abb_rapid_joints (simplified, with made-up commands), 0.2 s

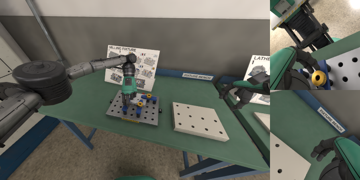R joints 136 113 -114 132 69 -78 30, 380 -418 176, -1 0 -100, 99 -17 -1, 50, tips 15 15 124, 24 79 125, 6 79 125, -10 40 66, -22 39 60. L joints 96 6 -101 51 123 -109 -133, 480 33 91, 0 1 -100, 100 -1 0, 35, tips 14 -22 124, 23 -71 126, 6 -74 125, -10 -43 57, -22 -42 51. Torso joints 270. Base. Head -2 35. Camera 130 -3 472, 75 -2 -66, -3 -100 0
T_ROB_R: MoveAbsJ [135.9,113.1,-114.4,131.7,69.0,-78.0,30.1], v10, fine, tool0;
T_ROB_R: g_MoveTo 49.7;
T_ROB_R: Set_thumb [14.8,14.5,124.4];
T_ROB_R: Set_index [24.2,79.0,125.2];
T_ROB_R: Set_middle [6.1,79.3,125.0];
T_ROB_R: Set_ring [-9.7,39.7,65.8];
T_ROB_R: Set_little [-21.6,39.1,59.6];
T_ROB_L: MoveAbsJ [96.4,6.2,-100.9,51.5,123.2,-108.8,-133.4], v10, fine, tool0;
T_ROB_L: g_MoveTo 35.1;
T_ROB_L: Set_thumb [13.5,-22.3,124.4];
T_ROB_L: Set_index [23.3,-71.2,125.6];
T_ROB_L: Set_middle [5.5,-73.7,125.1];
T_ROB_L: Set_ring [-10.0,-42.6,56.7];
T_ROB_L: Set_little [-22.1,-41.6,51.3];
Set_torso [269.9];
Set_base [0.0,0.0,0.0];
Set_head [-1.6,35.4];

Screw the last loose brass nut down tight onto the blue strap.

T_ROB_R: MoveAbsJ [135.9,113.1,-114.4,131.8,69.0,-78.0,30.1], v10, fine, tool0;
T_ROB_R: Set_thumb [15.2,13.8,124.7];
T_ROB_R: Set_index [24.7,79.8,124.8];
T_ROB_R: Set_ring [-9.7,40.1,65.0];
T_ROB_R: Set_little [-21.4,39.1,59.7];
T_ROB_L: MoveAbsJ [95.8,16.7,-98.5,61.6,129.3,-94.7,-108.8], v300, fine, tool0;
T_ROB_L: g_MoveTo 39.2;
T_ROB_L: Set_thumb [14.5,-19.9,124.4];
T_ROB_L: Set_index [23.4,-73.7,125.6];
T_ROB_L: Set_middle [6.5,-73.7,125.1];
T_ROB_L: Set_ring [-10.0,-40.7,60.4];
T_ROB_L: Set_little [-21.5,-39.6,56.1];
Set_base [0.1,0.1,0.0];
